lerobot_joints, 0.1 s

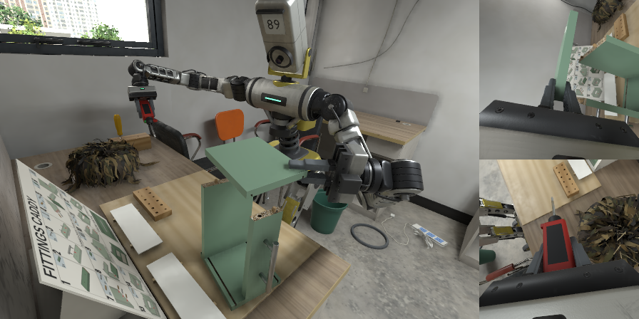R joints 70 85 -57 83 -61 94 -72, 403 -445 243, 15 53 -84, 96 -29 -1, 42. L joints 17 40 24 100 108 -72 -133, 486 332 318, 64 -77 -1, -8 -4 -100, 16. Torso joints 356. Base. Camera 869 530 533, -67 -60 -43, -69 72 6
{"right_j1.pos": 69.5, "right_j2.pos": 85.4, "right_j3.pos": -56.7, "right_j4.pos": 82.8, "right_j5.pos": -60.7, "right_j6.pos": 93.8, "right_j7.pos": -71.6, "right_grip.pos": 38, "left_j1.pos": 16.6, "left_j2.pos": 40.4, "left_j3.pos": 24.3, "left_j4.pos": 99.9, "left_j5.pos": 108.4, "left_j6.pos": -71.6, "left_j7.pos": -132.7, "left_grip.pos": 14, "t1.pos": 355.6, "forward.pos": 0.0, "left.pos": 0.0, "turn_left.pos": 0.0}

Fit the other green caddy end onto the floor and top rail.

{"right_j1.pos": 69.6, "right_j2.pos": 85.6, "right_j3.pos": -56.6, "right_j4.pos": 82.9, "right_j5.pos": -60.6, "right_j6.pos": 93.9, "right_j7.pos": -71.6, "right_grip.pos": 29, "left_j1.pos": 16.8, "left_j2.pos": 38.1, "left_j3.pos": 23.3, "left_j4.pos": 98.1, "left_j5.pos": 107.8, "left_j6.pos": -70.6, "left_j7.pos": -140.5, "left_grip.pos": 0, "t1.pos": 355.4, "forward.pos": 0.0, "left.pos": 0.0, "turn_left.pos": 0.0}
